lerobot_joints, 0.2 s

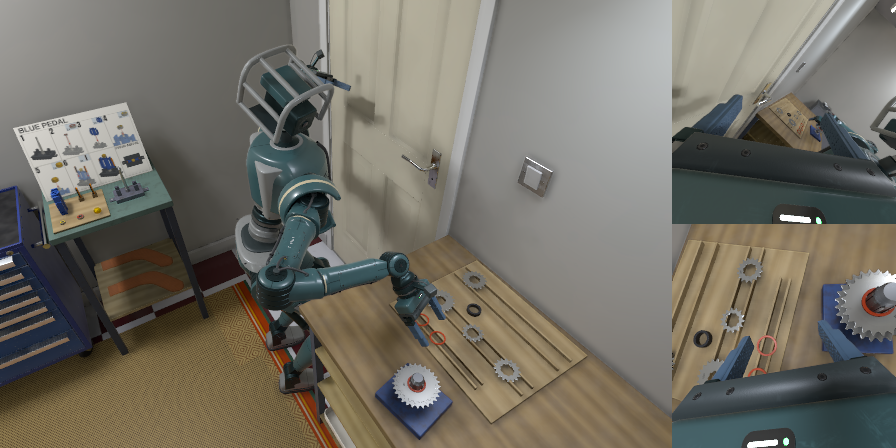R joints 81 122 -88 131 -127 66 69, 281 -580 119, 39 -49 -78, -77 -63 1, 91. L joints 22 50 56 129 -59 88 23, 286 310 409, 60 -80 -7, -71 -57 42, 110. Torso joints 321. Base. Camera -132 -1156 1063, 20 73 -66, 96 -27 -1
{"right_j1.pos": 81.1, "right_j2.pos": 122.2, "right_j3.pos": -88.0, "right_j4.pos": 130.6, "right_j5.pos": -126.5, "right_j6.pos": 66.0, "right_j7.pos": 69.2, "right_grip.pos": 82, "left_j1.pos": 21.6, "left_j2.pos": 49.6, "left_j3.pos": 55.5, "left_j4.pos": 128.8, "left_j5.pos": -58.5, "left_j6.pos": 88.4, "left_j7.pos": 23.3, "left_grip.pos": 100, "t1.pos": 320.9, "forward.pos": 0.0, "left.pos": 0.0, "turn_left.pos": 0.0}

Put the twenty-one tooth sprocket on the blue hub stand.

{"right_j1.pos": 81.8, "right_j2.pos": 115.7, "right_j3.pos": -90.9, "right_j4.pos": 133.1, "right_j5.pos": -130.2, "right_j6.pos": 67.0, "right_j7.pos": 72.9, "right_grip.pos": 82, "left_j1.pos": 21.4, "left_j2.pos": 49.3, "left_j3.pos": 55.7, "left_j4.pos": 128.9, "left_j5.pos": -58.6, "left_j6.pos": 88.6, "left_j7.pos": 23.2, "left_grip.pos": 100, "t1.pos": 322.0, "forward.pos": -0.1, "left.pos": 0.0, "turn_left.pos": 0.0}
